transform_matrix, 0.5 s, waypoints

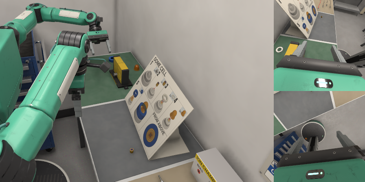R 420 -219 316, 0 0 -100, 0 -100 0, 110. L 510 315 216, 19 -84 -51, -98 -22 0, 80. Camera 483 -848 834, 16 78 -60, 99 -15 7
right matrix: 1.000 0.000 -0.002 0.420 0.000 -1.000 -0.001 -0.219 -0.002 0.001 -1.000 0.316; gripper: 0.110
left matrix: 0.114 -0.975 0.189 0.510 -0.501 -0.221 -0.837 0.315 0.858 0.001 -0.514 0.216; gripper: 0.080

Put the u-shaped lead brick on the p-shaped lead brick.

right matrix: 1.000 0.000 -0.001 0.421 0.000 -1.000 -0.001 -0.219 -0.001 0.001 -1.000 0.315
left matrix: 0.114 -0.976 0.186 0.509 -0.499 -0.218 -0.839 0.313 0.859 0.003 -0.511 0.216
